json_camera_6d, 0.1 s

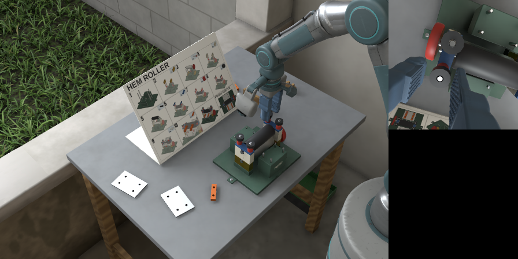R 233 -44 1475, 3 69 72, -68 54 -49, 35. Base. Camera 1189, -3 -70 -72
{"arm": {"position": [0.233, -0.044, 1.475], "rotation": [0.731, 0.474, -0.490, -0.681, 0.541, -0.493], "gripper": 0.035}, "base": [0.000, 0.000, 0.000]}

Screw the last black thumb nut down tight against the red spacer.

{"arm": {"position": [0.241, -0.046, 1.468], "rotation": [0.978, 0.129, -0.164, -0.207, 0.707, -0.676], "gripper": 0.035}, "base": [0.000, 0.000, 0.000]}
